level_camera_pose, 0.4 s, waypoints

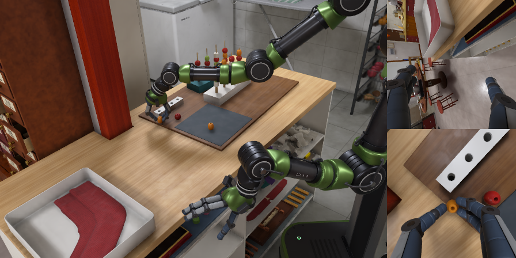R -199 822 1322, -1 98 20, 99 -2 17, 16, tips 0 -17 145, 12 16 147, -12 16 147. L -13 759 658, -78 60 -20, 58 80 15, 126, tips 0 75 145, 12 -74 147, -12 -74 147. Base. Camera 861, -3 56 83, 100 6 0
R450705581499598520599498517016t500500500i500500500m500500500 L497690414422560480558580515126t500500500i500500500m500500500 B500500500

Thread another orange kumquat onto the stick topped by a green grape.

R451701581499598520599497516001t500506498i500498499m500495499 L497690415422560481558580515126
